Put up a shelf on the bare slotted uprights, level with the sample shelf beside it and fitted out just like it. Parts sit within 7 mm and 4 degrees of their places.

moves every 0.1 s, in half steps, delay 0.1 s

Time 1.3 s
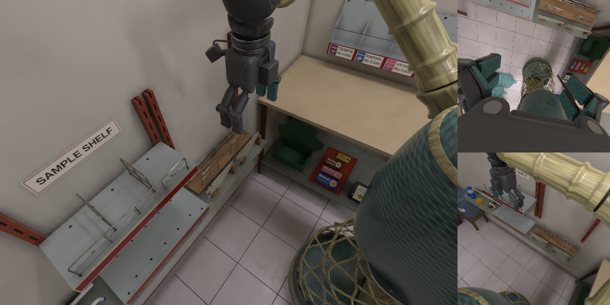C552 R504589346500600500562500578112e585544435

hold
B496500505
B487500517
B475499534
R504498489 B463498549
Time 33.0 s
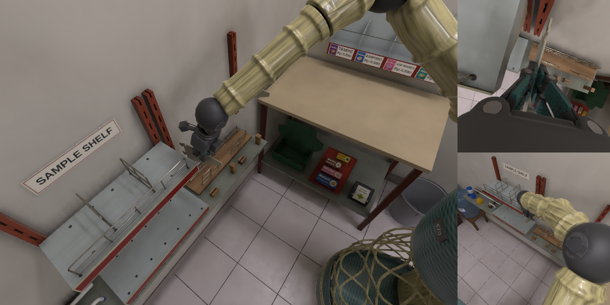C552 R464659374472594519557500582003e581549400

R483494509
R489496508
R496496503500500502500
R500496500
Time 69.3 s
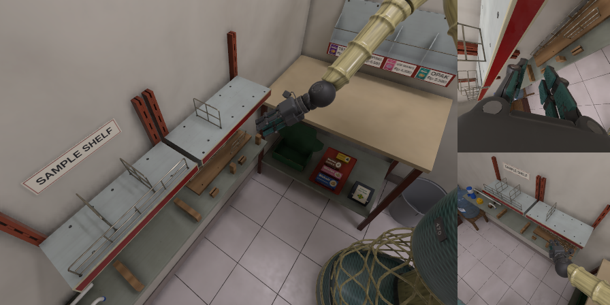C552 R521667408421561501561579500034e651561458

R496574533500532502500
R491570536500532500500
R487566537500532500500
R481564538500530500500
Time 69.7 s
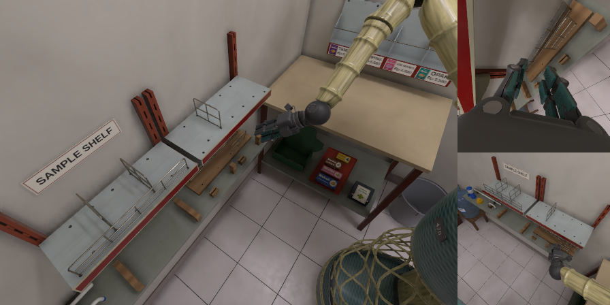C552 R521683415423560520558580485034e640574463

R474562544498528500500
R468558547498526498500
R465552550500524498500e447530492
R462544546500520498500
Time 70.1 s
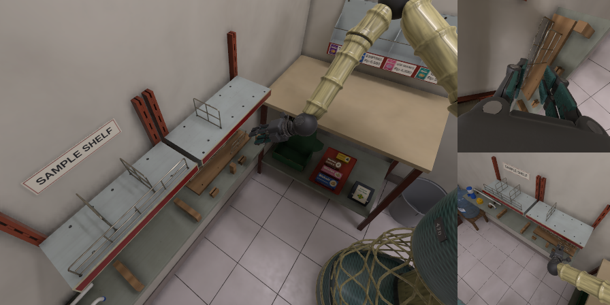C552 R516697425429561536554579472034e627582462

R465538541500518498500
R470528534500514498500
R478518525500510498500
R487510515500506500500
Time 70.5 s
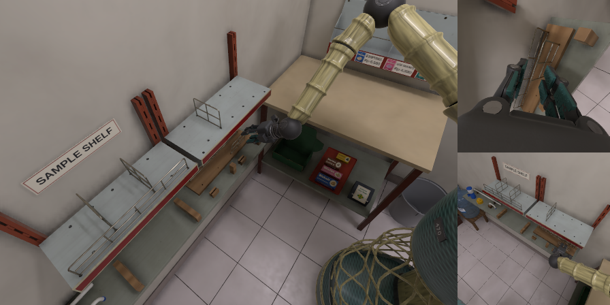C552 R508705434435562545551578465034e617587460

R495504507
R498502502
hold
hold
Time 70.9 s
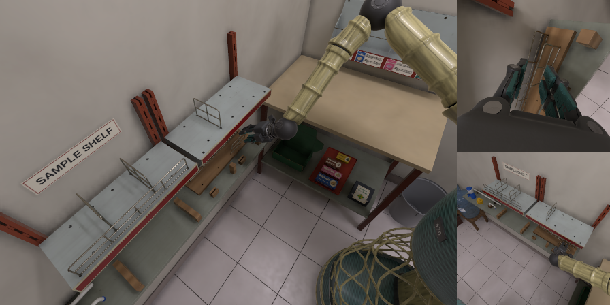C552 R506707437437562546550578463034e615588459

hold
hold
R494508503500500500497
R489518506500500500490
R480528510
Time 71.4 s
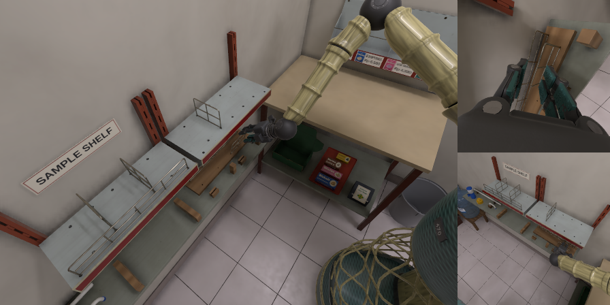C552 R506707437437562546550578463031e615588459

R474532515
R473530518
R476524515
R483518509
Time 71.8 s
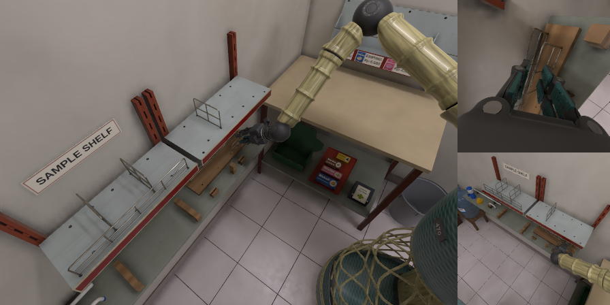C552 R501714440437562546550578463024e610592458

R487512509
hold
hold
hold
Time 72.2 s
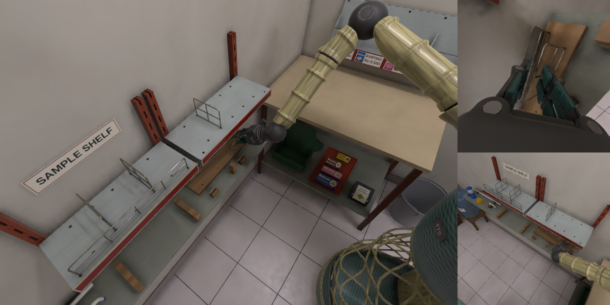C552 R498717442437562546550578463024e608594457

R500498498500502500476
hold
hold
R502500500
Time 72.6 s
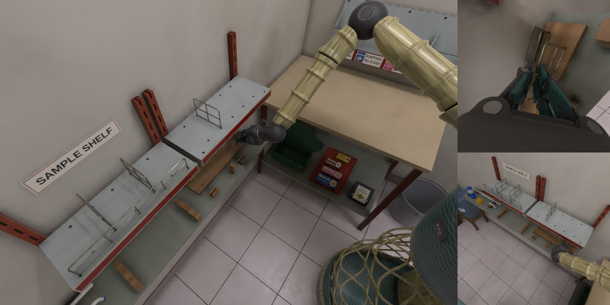C552 R498717442437562547550578463003e607594457

hold
hold
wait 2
R502488498
R503474495
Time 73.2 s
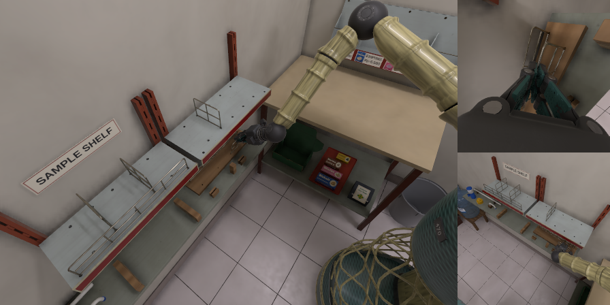C552 R498717442437562546550578463002e607594457

R509454492502498500500
R514442487500494498500
R524434479497484496500
R533432473497474494500
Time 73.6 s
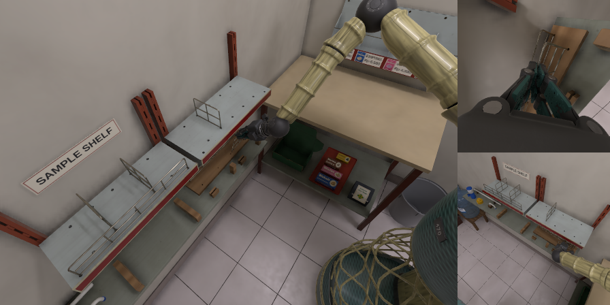C552 R500707440436563544552578464002e612589458

R542438465497468494500
R545446459499464496500
R548458454499462496500
R550466452499460496500
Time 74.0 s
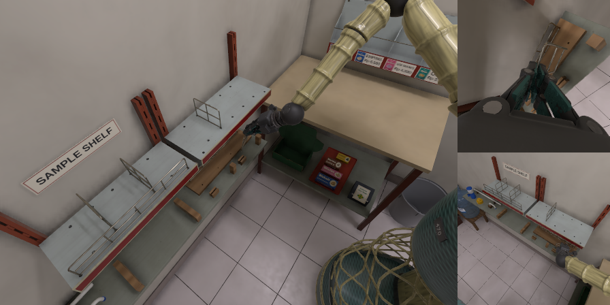C552 R510695432429566527561576477002e628578461

R551472449500460498500
R550472452500462498500
R546466454500462498500
R540458455499462496500
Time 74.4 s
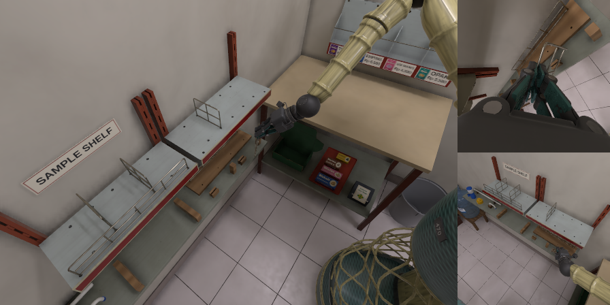C552 R520688422426567506567574495002e643573463

R535446459499460496500
R528436464502460498500
R520428469502462498500
R513418475500462498500
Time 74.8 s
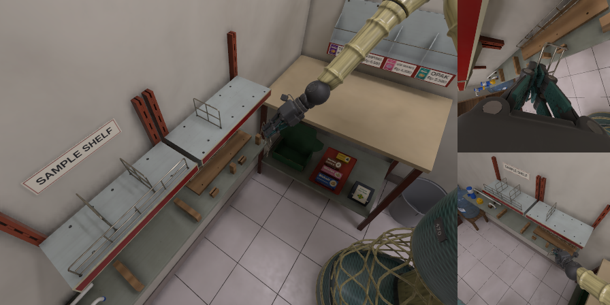C552 R528676414428568485566573515002e653560458

R504406479500460498500
R501398484502460500500
R497394486502462500500
R495392487502462500500
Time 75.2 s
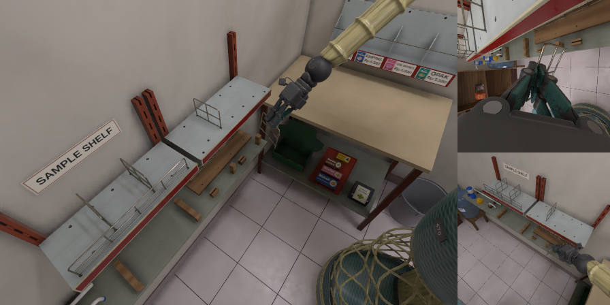C552 R529656410436569466560573533002e657542445

R495390487500460498500
R495392487500460498500e503458455
R492400491500464500500
R485412499502468500500
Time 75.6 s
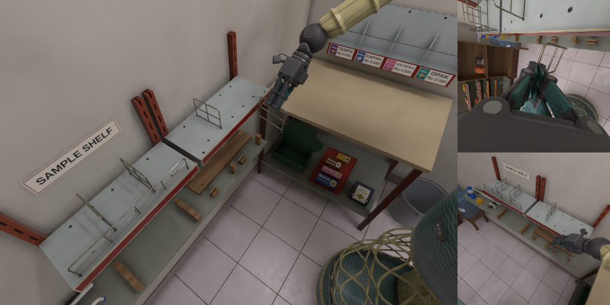C552 R528633407449569449549572549002e660530433

R477428507502472500500
R466444515502478498500
R456464525502486498500
R450480534504492499500
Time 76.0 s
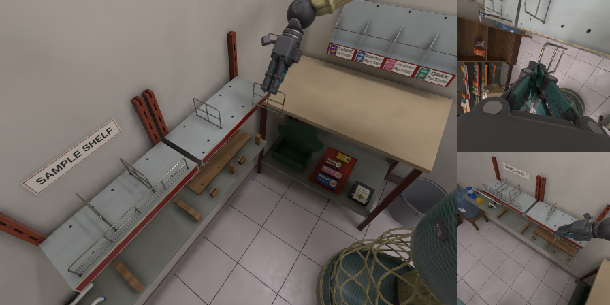C552 R523619410460571441540571558002e656527429

R443498542504498499500
R434508548504502499500
R431516552504506499500
R429520555504506499500
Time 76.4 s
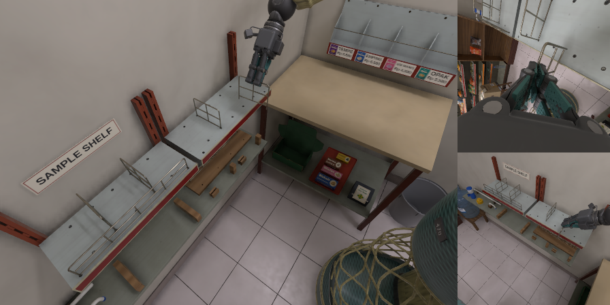C552 R510619419462573443540569561002e643530430

R436518549504506499500
R443516544504506499500
R452512536504506499500
R463508528
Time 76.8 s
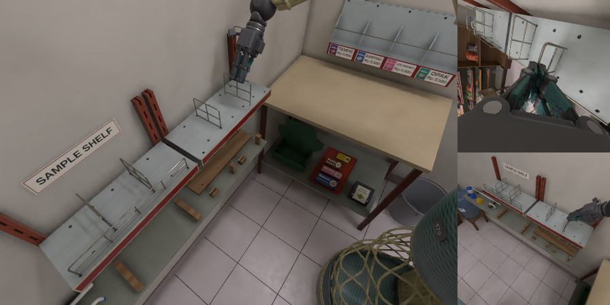C552 R497623430461575446543567561002e629536430

R477506519502502502500
R486502511502502502500
hold
hold
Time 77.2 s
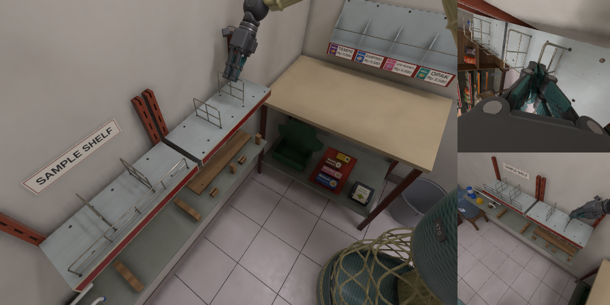C552 R492625434460575448544566561002e623539430

hold
hold
hold
R500508500502500500500
R500518500504502499500
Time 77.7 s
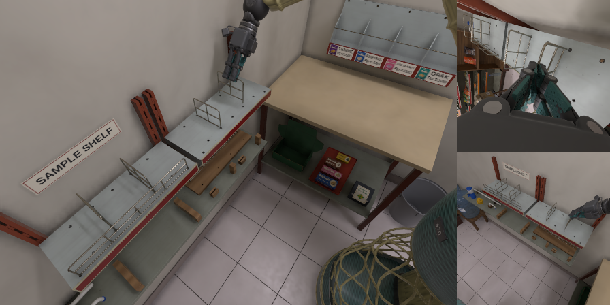C552 R492625434460575448544566561002e623539430

R500518498
R500510500
R500508500
R500510500
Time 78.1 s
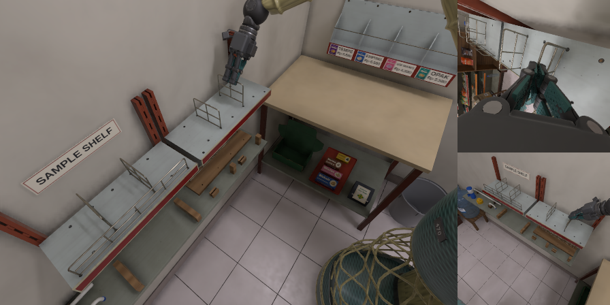C552 R492628434460576449545565562002e622539430

R502512502496500503500
R503516504493500505500
R505516507491500506500
R506514509491500506500
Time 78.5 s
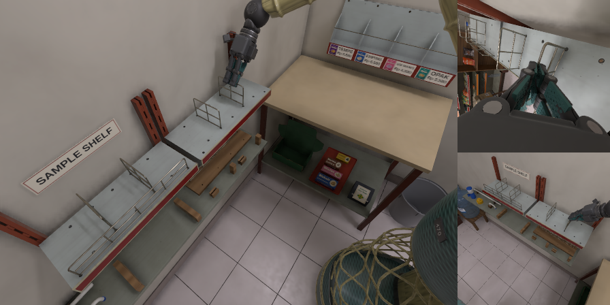C552 R492631434458574448544567560002e623541433

R505508503493500505500
hold
hold
hold
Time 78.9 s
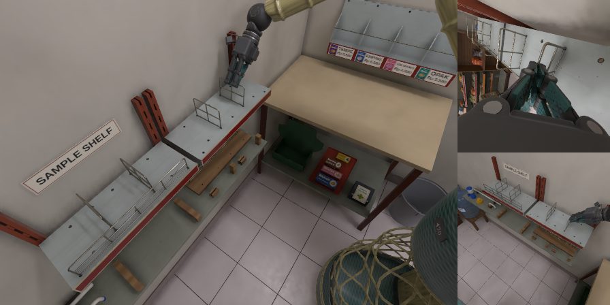C552 R493632436456570444541571557002e626545438

R500504498502500500509
hold
R499504496
R496500493
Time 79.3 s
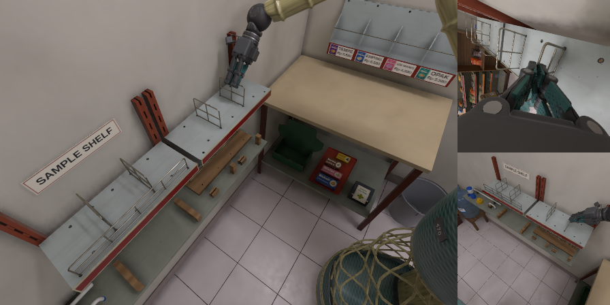C552 R493633436456570444541571557005e625545438

R494498489
R491498487
R494498489
R496498493
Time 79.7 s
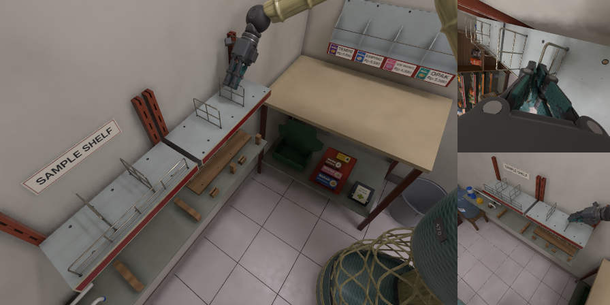C552 R492633434456570444541571557005e624544437

hold
hold
R500500498
hold
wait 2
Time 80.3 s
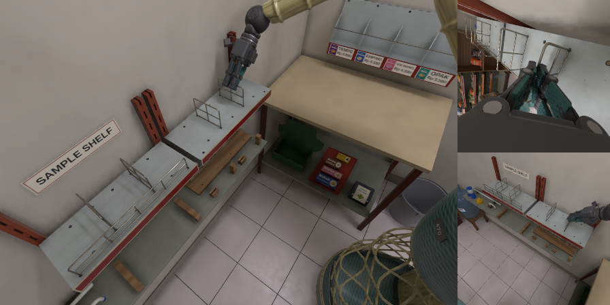C552 R491633433456570444541571557005e624544437

R500498498500498500517
hold
R500500500500500500500
hold
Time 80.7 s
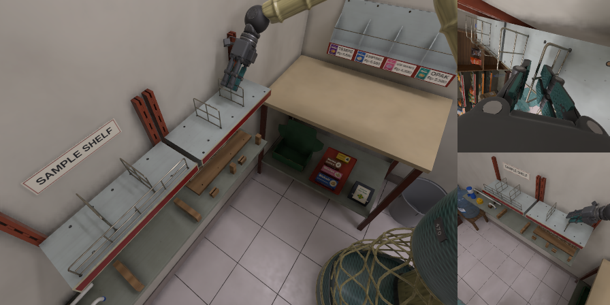C552 R491633433456570444541571557022e624545437

R505494503
R510482508
R525472511
R542464508498502500500
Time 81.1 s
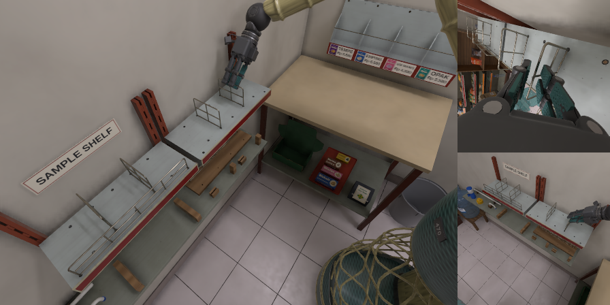C552 R493631435456570444541571557022e625544437

R560468492496504501505
R571480470496504503500
R577492448494504503508
R579502437494506501500e585472497
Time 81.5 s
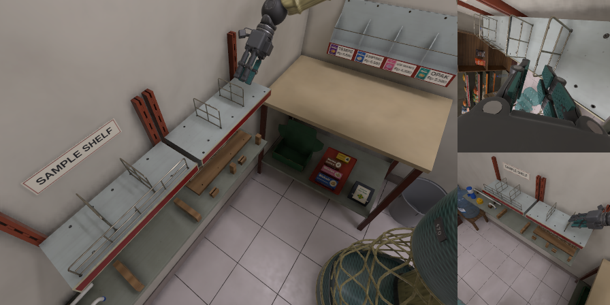C552 R506625431453568444541573554030e639539438

R573514437494510501504e576478495
R561526437494514503500
R544540444494518503500
R528554454496524503500
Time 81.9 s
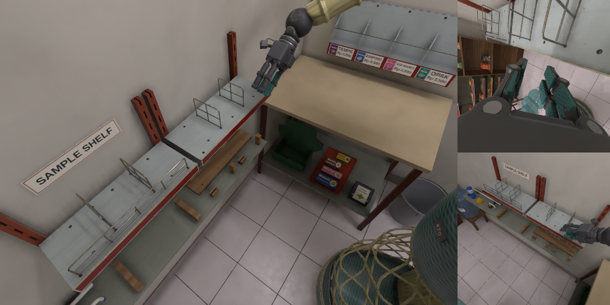C552 R520629418446564445544576547035e656535438

R513570461498530500500
R499580465498534500500
R490588467498536502500
R486592470499538504500
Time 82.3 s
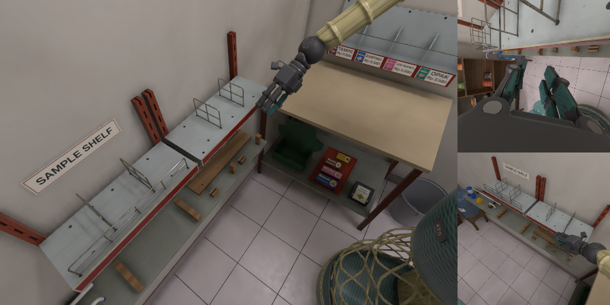C552 R522647409433562460553578533035e659542445

R485594474498538502500
R483592477498538502500
R478586480498538502500e453604562
R475582487498538502500e436584539
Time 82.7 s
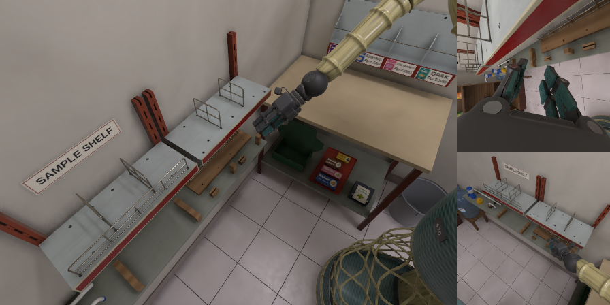C552 R519665404424561478559579518035e654556456

R470578492498536502500e423568521
R466576494498534502500e417564512
R460570504500534502500
R455566511500534502500
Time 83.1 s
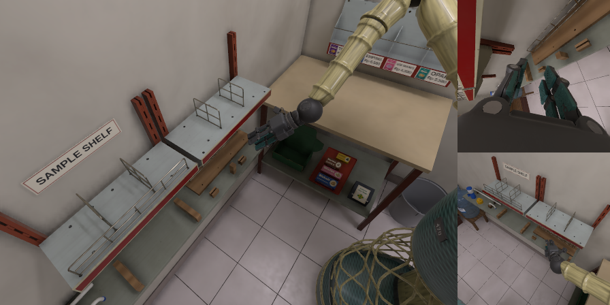C552 R513681403420560498560580502035e638572461

R452564516498534500500
R447560523498532500500
R442554528500532500500
R439550534500532500500
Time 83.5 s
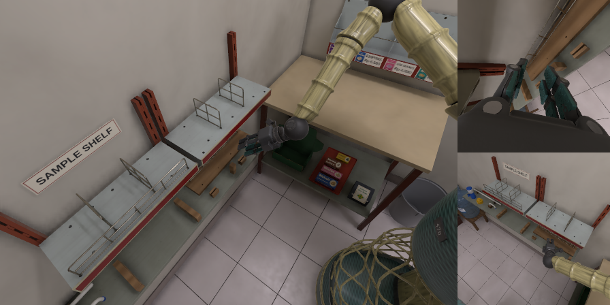C552 R503695407422561517559580486035e619581459

R436546539500530498500
R433544542500530498500
R433542542500528498500
R438538539500526498500
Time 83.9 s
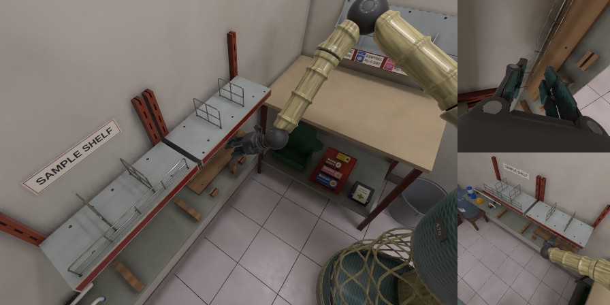C552 R489705416429562534555579473035e602587451

R448532535500524500500
R458524527500518500500
R469518518500512500500e473522485
R480510512500508500500
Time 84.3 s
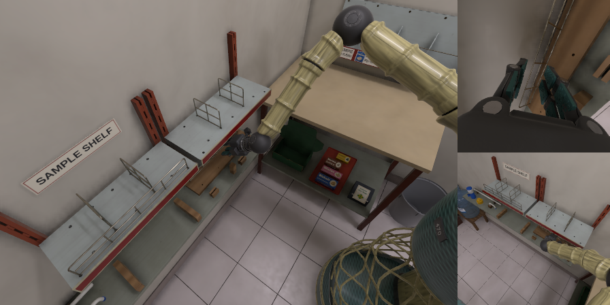C552 R479712423435562544551578465035e591592445

R489504506500506500500
R496500501500502500500
hold
hold
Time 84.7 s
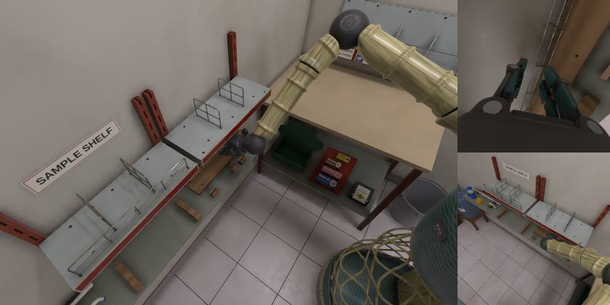C552 R477713424437562546550578463035e588594443

hold
hold
R493508505502500502494
R486518511503500504483
R477530517503500504500
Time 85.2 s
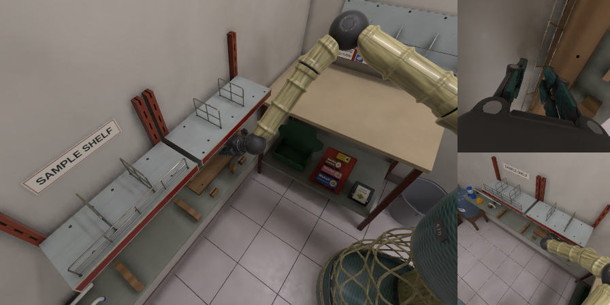C552 R476714425436561547550579464029e588595443

R470534522503498504500
R470532522503498504500
R473526520
R480518514
